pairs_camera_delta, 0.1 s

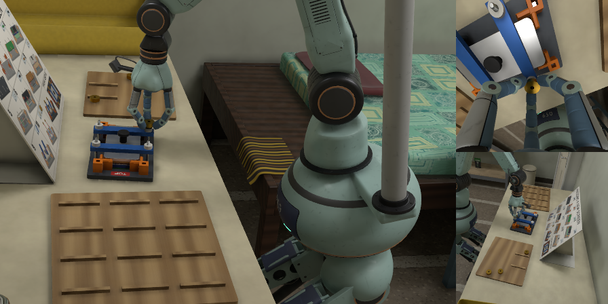R -179 -70 1710, -11 87 47, 74 -25 63, 20, tips 0 -18 147, 16 8 147, -16 8 146. Base. Camera 837, 11 -88 -47

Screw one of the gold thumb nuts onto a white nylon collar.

position x=+1 y=+1 z=+1 rotation rx=-2.9 ry=+24.0 rz=+13.0 grip=-15 thumb thumb_x=-1 thumb_y=+9 thumb_z=-4 index index_x=-10 index_y=-2 index_z=-4 middle middle_x=+10 middle_y=-7 middle_z=-5
